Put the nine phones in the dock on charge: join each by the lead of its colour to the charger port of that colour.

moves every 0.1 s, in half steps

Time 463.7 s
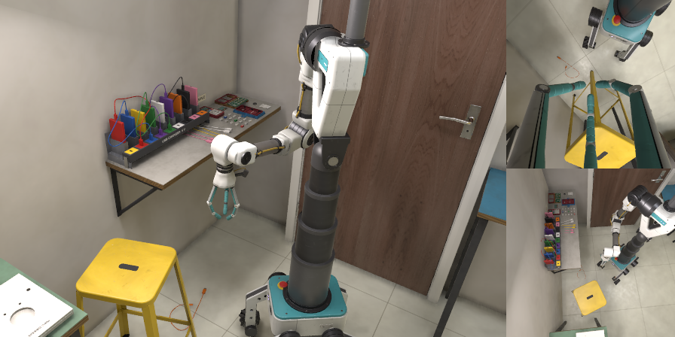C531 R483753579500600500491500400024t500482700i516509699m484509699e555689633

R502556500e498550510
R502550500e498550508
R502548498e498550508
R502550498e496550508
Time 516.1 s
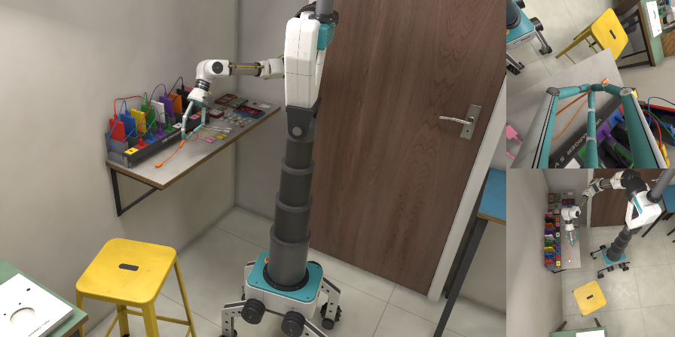C531 R438704649474581448404470501000t500496701i504503701m494505701e547648709

R504400574545504479500
R502400574547506479500
R502400574547506479500
R502400574547506479500
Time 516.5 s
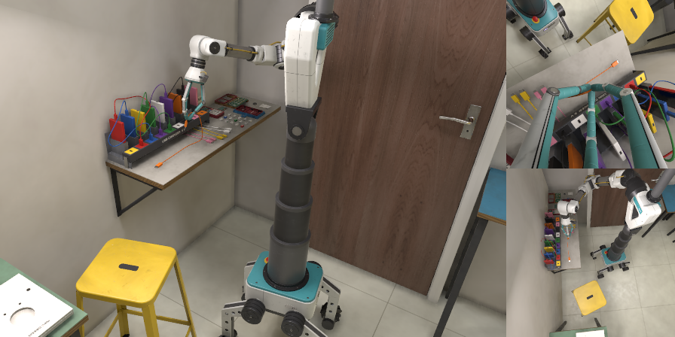C531 R439688664484595472402482498000t500496701i504503701m494505701e537639714

R502402574547504479500
R500404574547504479500e428424518
R494410576547504479500e425398524
R484416582547504479500e427378526
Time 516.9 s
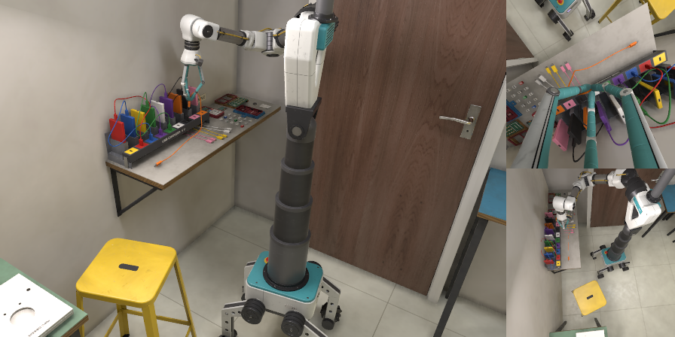C531 R440675677494600495400494497000t500496701i504503701m494505701e525626717

R470428587545506479500e426374516
R454442589543506479500e426376504
R438460589538504481500e424384490
R426476588536504485500e421394476
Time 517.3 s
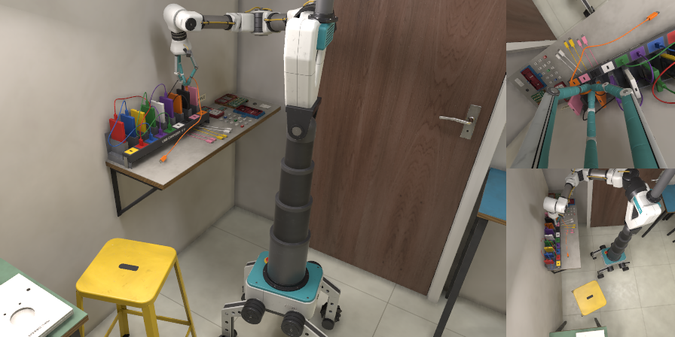C531 R432665696508597522400508500000t500496701i504503701m494505701e511605719

R422490582530504487500e429420466
R426500572526502491500e433454458
R441510555518502494500e449480463
R457520535512500498500e465500471
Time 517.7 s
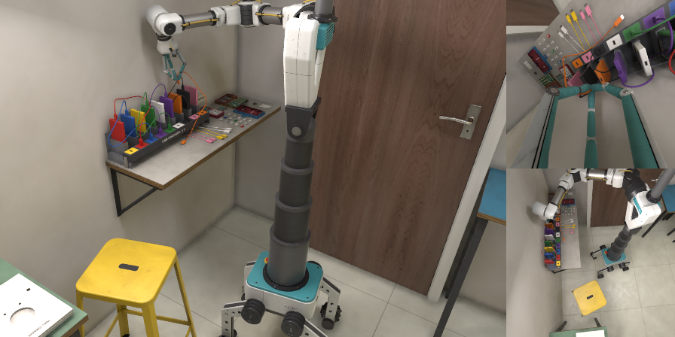C531 R422665708514593534401514504000t500496701i504504701m494505701e499595712

R478516517e480508484
hold
hold
hold
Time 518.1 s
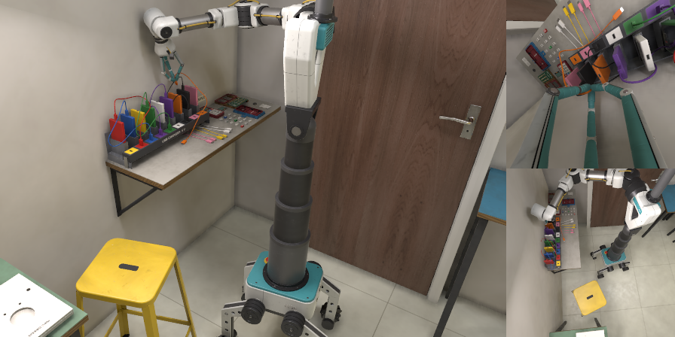C531 R419667711514592536401514504000t500496701i504503701m494505701e497596710

hold
hold
hold
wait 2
R506496496496488504500
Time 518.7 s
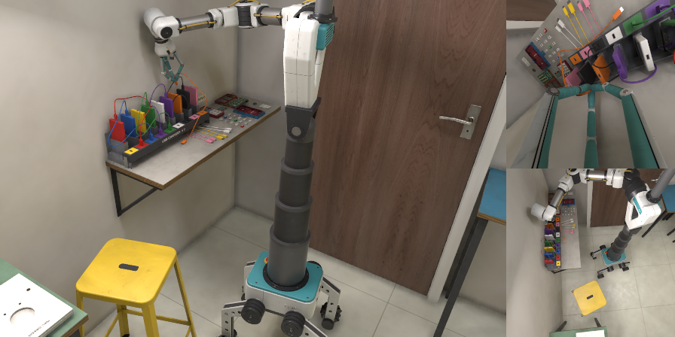C531 R419667711514592536401514503000t500496701i504503701m494505701e497596710

R512494496492474510500
R520492496486456516500
R524492499480442520500
R526494499475430521500
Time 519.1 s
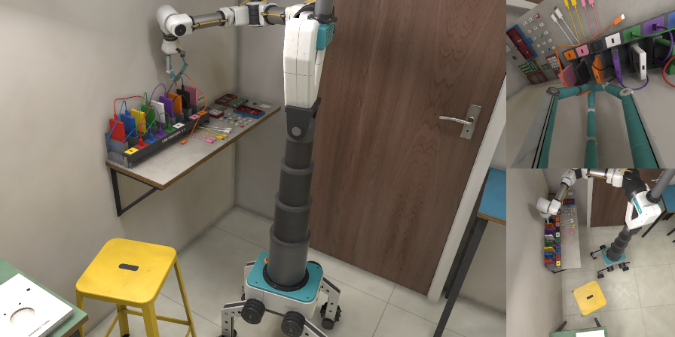C531 R421667710497596529403504477000t500496701i504503701m494505701e507596718

R522494501476424517500
R514496500482422500500e559488533
R504498498493424478500
R492502496503428460500
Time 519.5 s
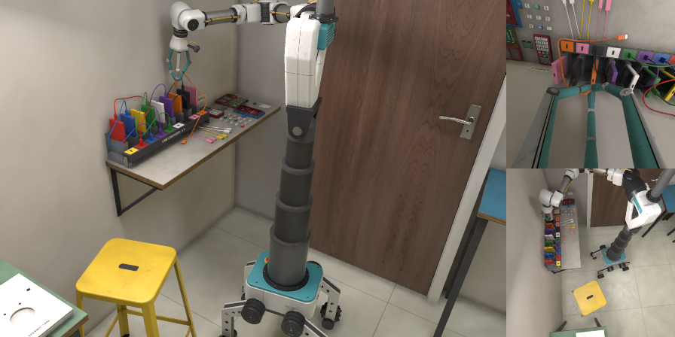C531 R422667710489598516422502437000t500496701i504504701m494505701e519595725

R484506496509434450500
R484508494513442452500
R488506496513450458500
R496514496511464470500
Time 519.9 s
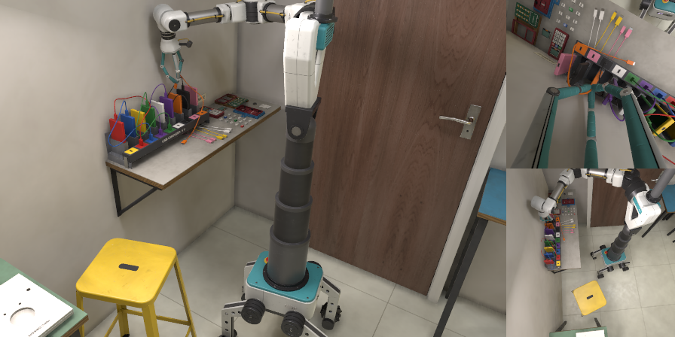C531 R421669710509597522451523416000t500496701i504504701m494505701e505593717

R498520498506478482500
R502518500
hold
R502502498502498500500
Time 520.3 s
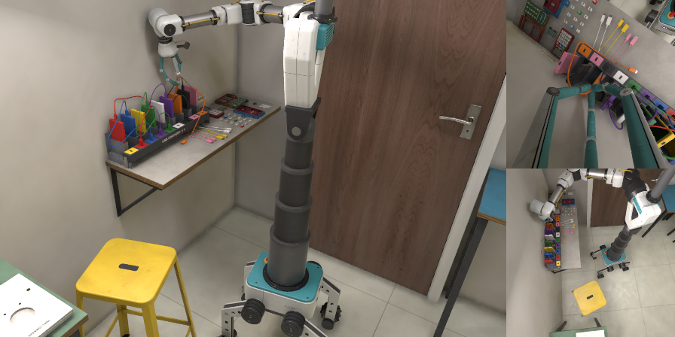C531 R421672710513596524458527414000t500496701i504504701m494505701e501593714

hold
R502498496
hold
R504498498494500504500
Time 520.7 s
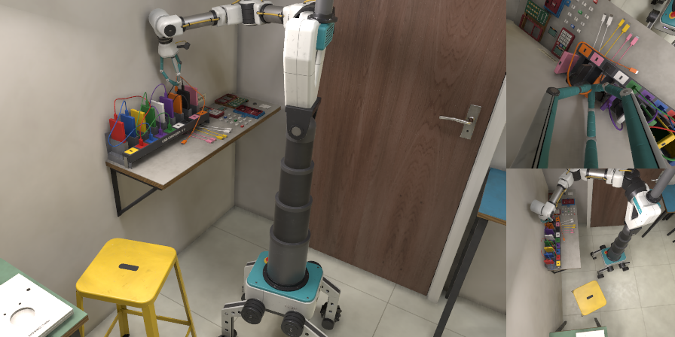C531 R421672710513596525458528414000t500496701i504504701m494505701e501594714

R506498502484502510500
R508498506476502513500
R510496508472502517500
R508498504476500515500
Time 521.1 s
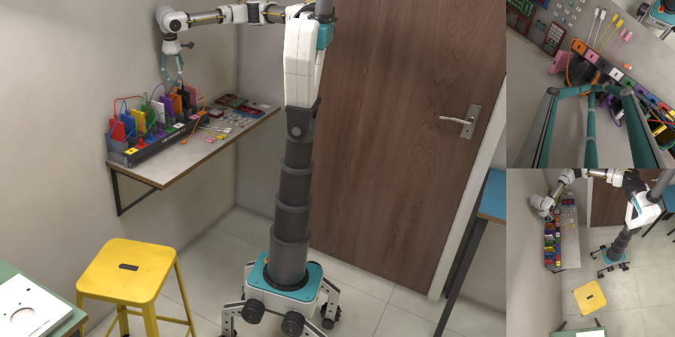C531 R421672711505599512456513411000t500496701i504504701m494505701e507594718

R506496502484500510500
hold
hold
R500498496
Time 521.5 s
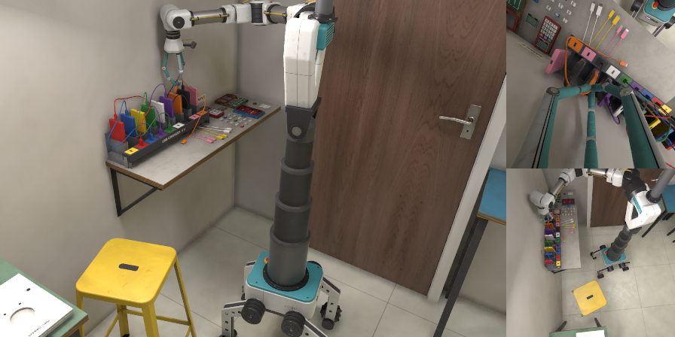C531 R422672711502600507456507411000t500496701i504504701m494505701e511595721

hold
Rt500525489i474483485m528482485
R500500498498504502500t500523490i476485487m526483487
R498502500494508504500t500521491i478486488m524484488
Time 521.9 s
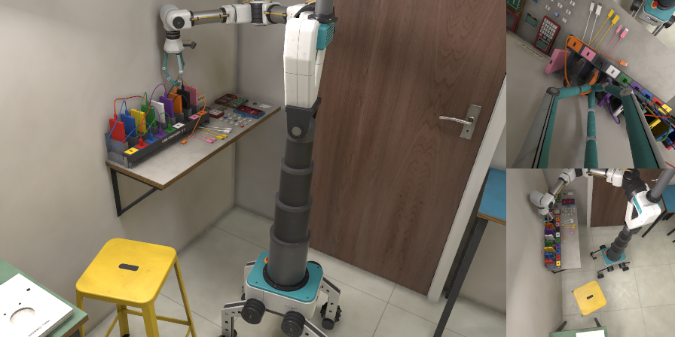C531 R421673711502600506455506411000t500496701i504504701m494505701e511595721

R500506500t500520492i479486489m523485489
R500506500496504504500
R502506498t500519492i480487490m522485490
R500506498m521486490e504496502
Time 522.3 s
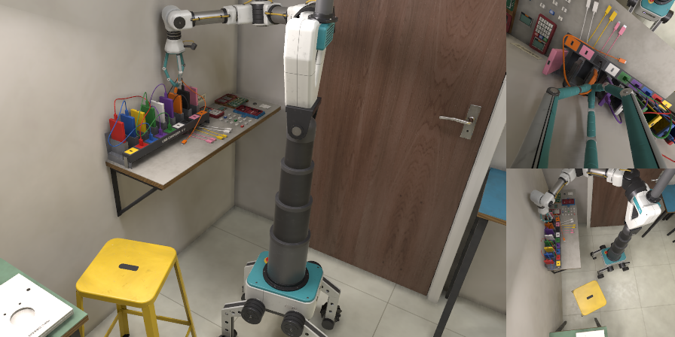C531 R421674711500600503452503412000t500496701i504504701m494505701e512596721

R500504498502500504500i481488490e502500502
R496502500502500506500t500518492e508500504
R496504502502500508500t500518493
R496502504502500510500m520486491
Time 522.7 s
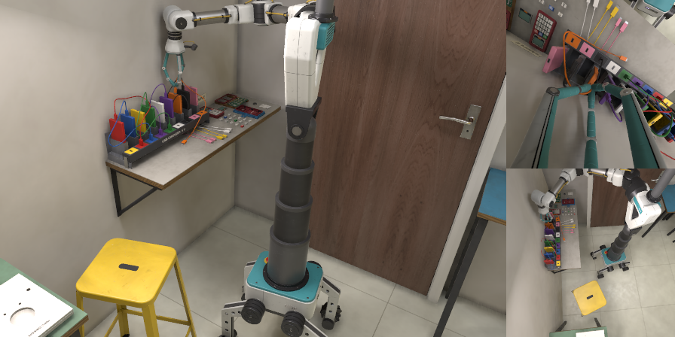C531 R420674711497600504452502412000t500495701i504503701m494505700e513595722

R496502504502500510500i481488491
R496502504502498510500
R492504504502490506500
R490504506502484504500
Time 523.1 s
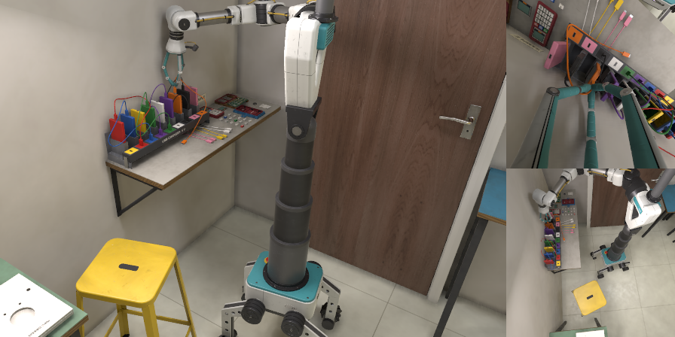C531 R419674712492600505453500412000t500495701i505503701m494505701e516596723

R494504502
R502504496500500500500
R512504488500518500500
R520504484500528500500
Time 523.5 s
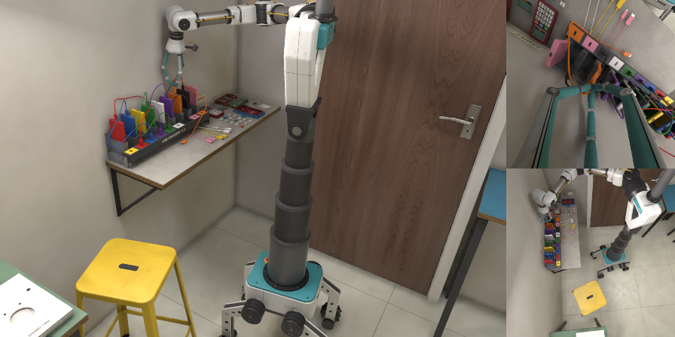C531 R419674713491599505453500412000t500495701i505503701m494505701e516596723

R514504488
R506504494500506500500
R498506500500494498500
R494506502500488498500
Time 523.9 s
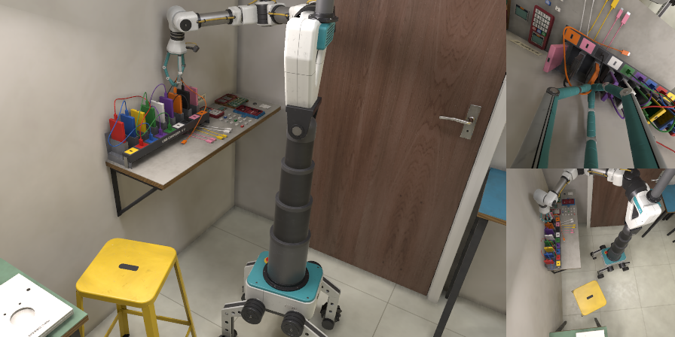C531 R419674712491599506448500414000t500495701i505503701m494505701e516596724

hold
hold
hold
hold
R502502498
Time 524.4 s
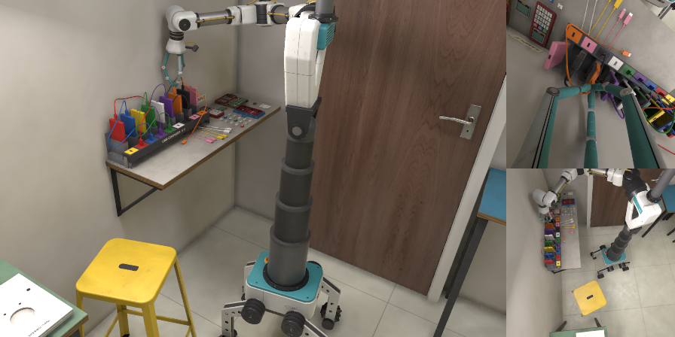C531 R419674712491599505452500412000t500495701i505503701m494505701e516596723

R500500498
R498500500
R496500500
R496502500
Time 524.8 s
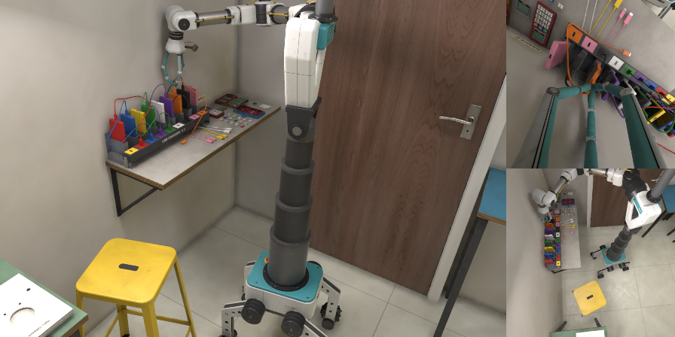C531 R418674713491599505452500412000t500495701i505503701m494505701e515596723

hold
R500504496
R504504496
hold
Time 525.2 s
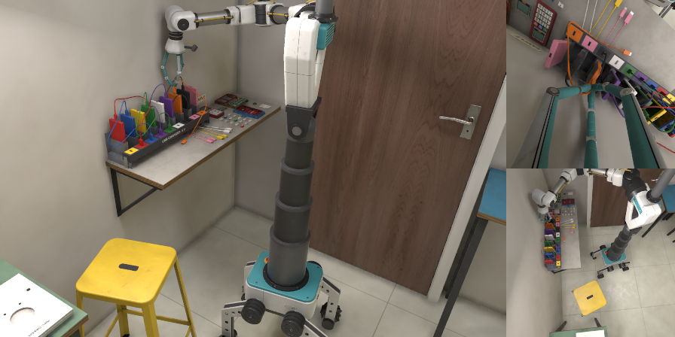C531 R418674713491599505452500412000t500495701i505503701m494505701e515596723

R504504496
hold
hold
R502500496
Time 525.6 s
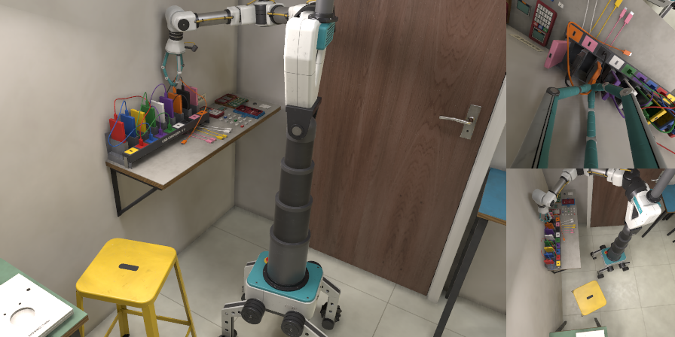C531 R418674713491599505452500412000t500495701i505503701m494505701e515596723

R502496496
R504492494
R504492494
R504492494
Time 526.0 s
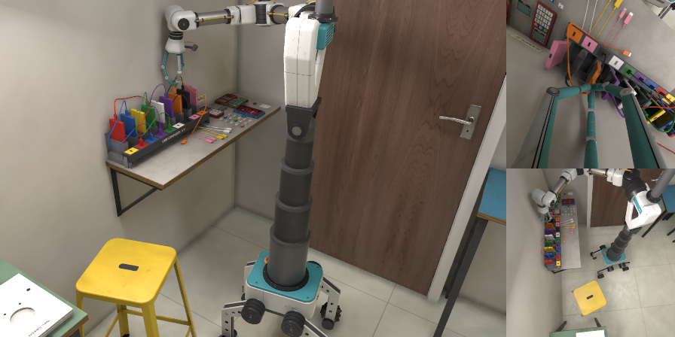C531 R418673713491599505452500412000t500495701i505503701m494505701e515596723

hold
hold
R502496498
hold
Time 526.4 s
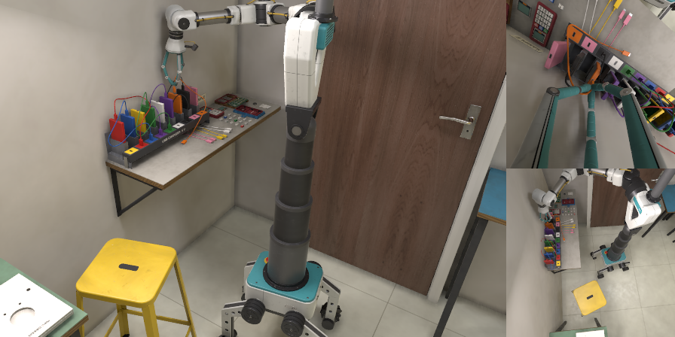C531 R418673713491600505452500412000t500495701i504503701m494505701e515596723

hold
hold
hold
hold
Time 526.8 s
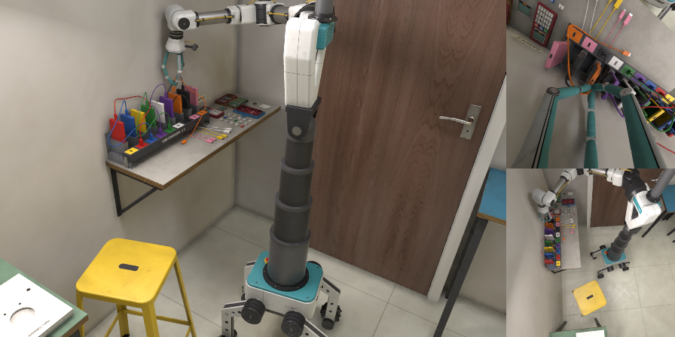C531 R418673713491600505452500412000t500495701i504503701m494505701e516596723

hold
R510498494502484500500
R516498492502470500500
R516498492500472500500
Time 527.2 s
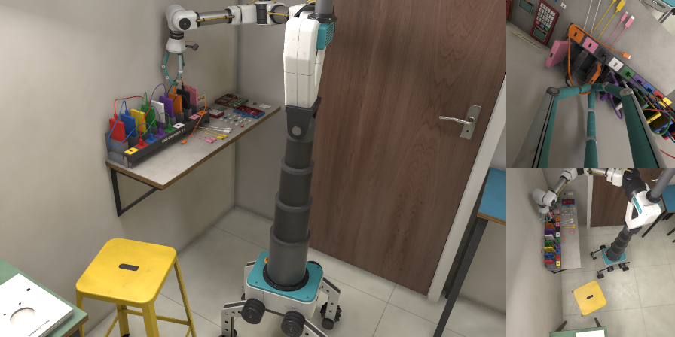C531 R419673712491599505458501409000t500495701i504503701m494505701e517596724

R510500496
R502502496
R500504498
Re498496500
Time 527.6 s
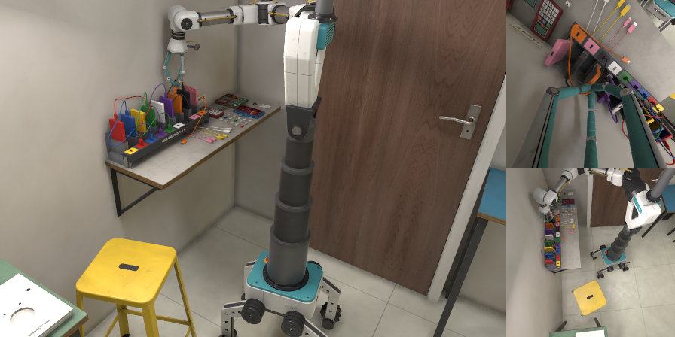C531 R420673712491599504465500406000t500495701i504503701m494505701e518596724

hold
hold
hold
hold
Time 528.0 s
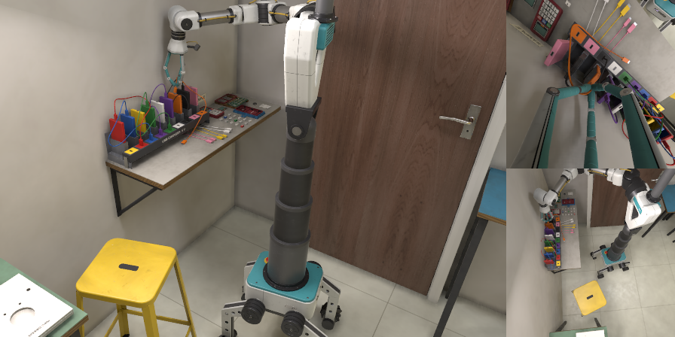C531 R420674712491599504465500406000t500495701i504503701m494505701e518595724

R498500496
R496502498
R494504498
R494504500
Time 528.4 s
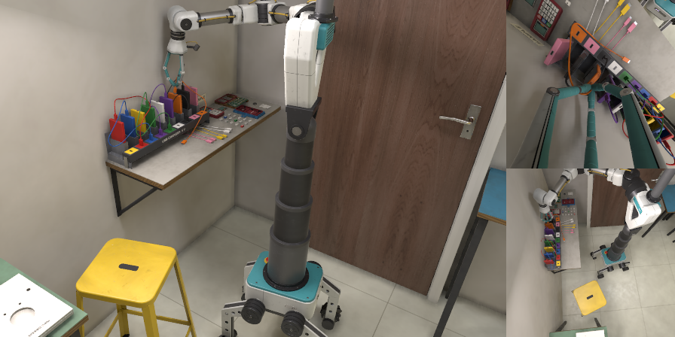C531 R420674712491599504465500406000t500495701i504503701m494505701e517595724

R492504502
R490504504
R494506502
R498504498
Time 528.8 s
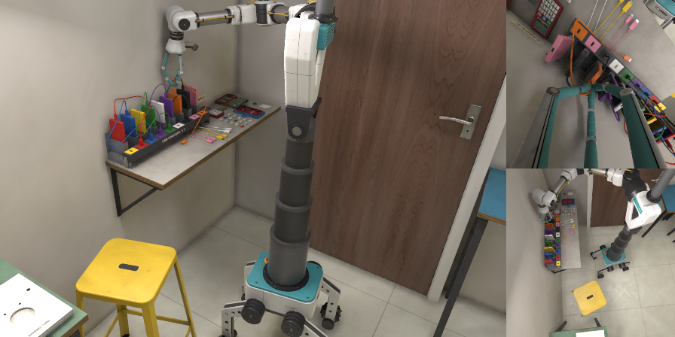C531 R418674713491599504465500406000t500495701i504503701m494505701e516596723

hold
hold
hold
hold
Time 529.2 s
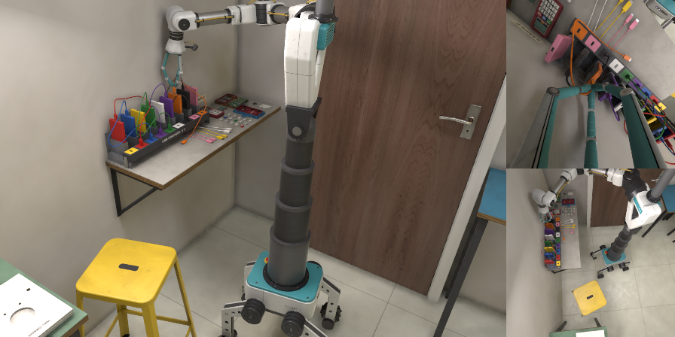C531 R418674713491599504465500406000t500495701i504503701m494505701e516596723

R504508498
R506512498
R506516498
R504518500t500516494i483489492m518488492
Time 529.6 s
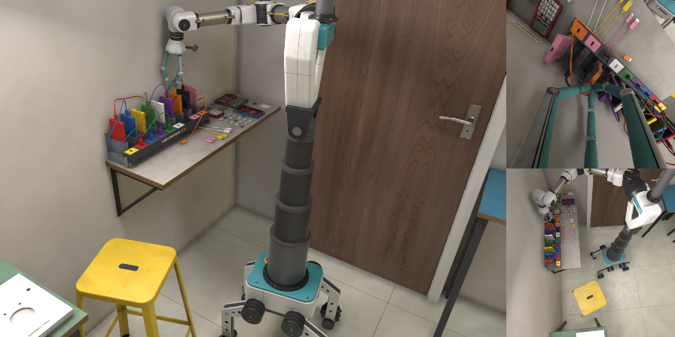C531 R418674713490599504465500406000t500496701i504504701m494505701e516596723

R504520500t500512496i488492495m513490495
R504522500
R504524498
R504526498
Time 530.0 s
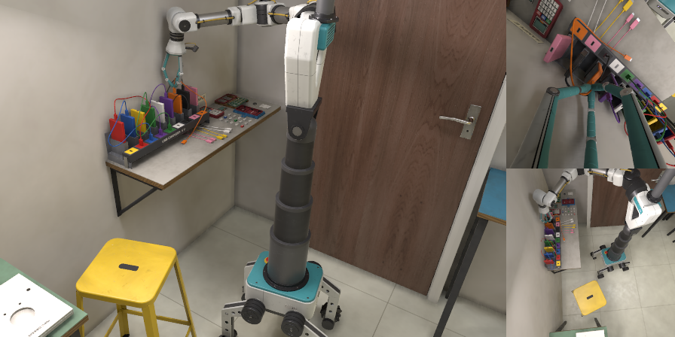C531 R418675713490599504465500406000t500495701i505503701m494505701e516596723

R504526498
hold
hold
hold
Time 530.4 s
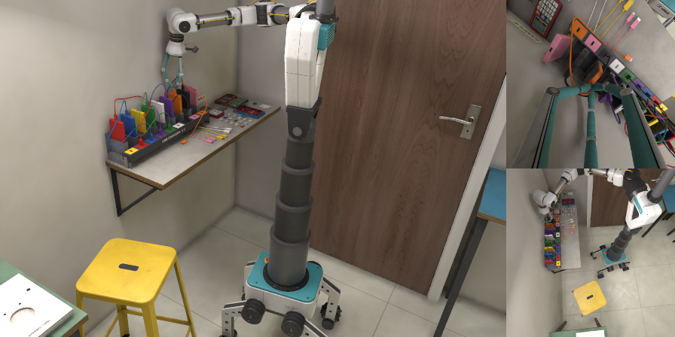C531 R418676713490599504465500406000t500495701i505503701m494505701e516597723

hold
R504512498
R502504498i488493495m513491495
R502496498t500507497i493496496m508494496
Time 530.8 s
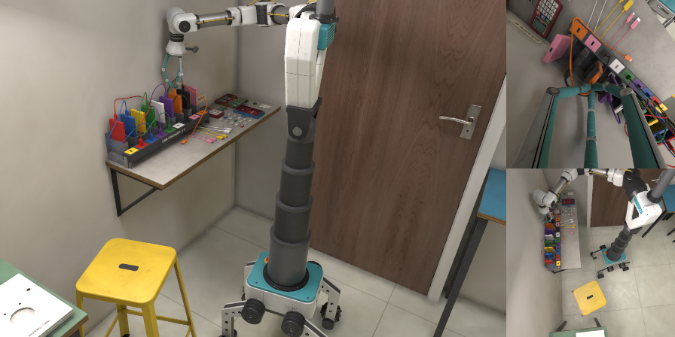C531 R418676713490599504465500406000t500495701i505503701m494505701e516597723

R502492498t500496498i502501498m499499498
R502492496t500489499i508505499m493502499
Rt500488499i509506499m492503499
Rt500490500i508505500m493504500
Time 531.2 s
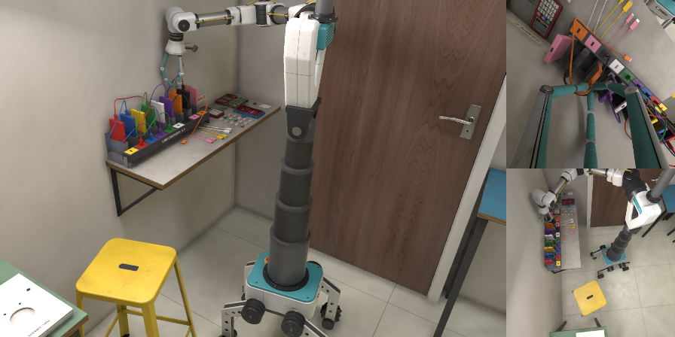C531 R418675713491600504465500406014t500486700i511507699m489507699e516596723

Rt500494500i503501500m497502500
hold
hold
R506478500m499500500
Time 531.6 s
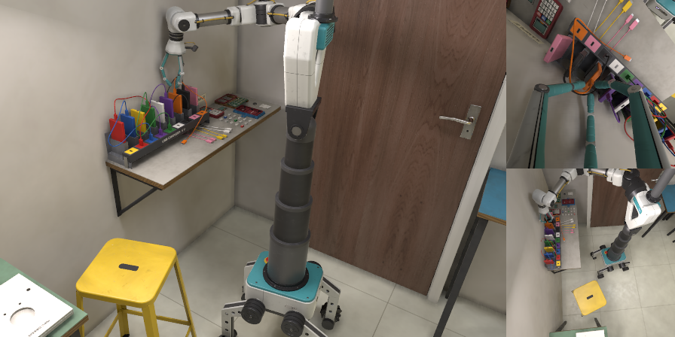C531 R418675713491599504465500406023t500481699i515508699m486508699e516596723

R512460502i501501500
R522442509t500501500
R534438511
R554448497
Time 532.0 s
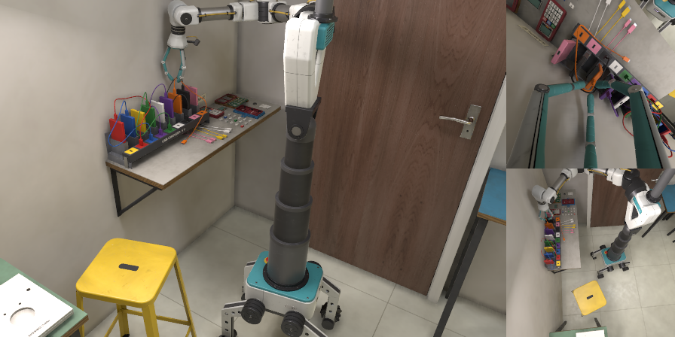C531 R420669714491599504465501407024t500481699i515509699m485508699e519593725

R573468474t500501500e559482527
R579490442t500501500
R578510418
R572530402502498502500
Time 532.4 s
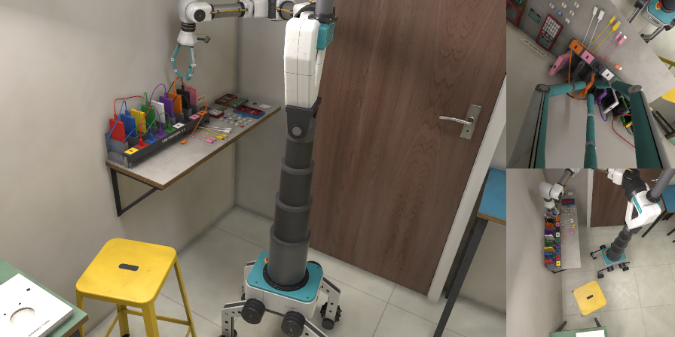C531 R433664707490599504465501406023t500482699i515509699m485508699e528592729

R564546399504496504500t500502500i498499500m502499500
R550568407510492508500t500505500i496498500m504498500
R534588421514488514500
R513608438520484518500t500505500i496497500m504498500
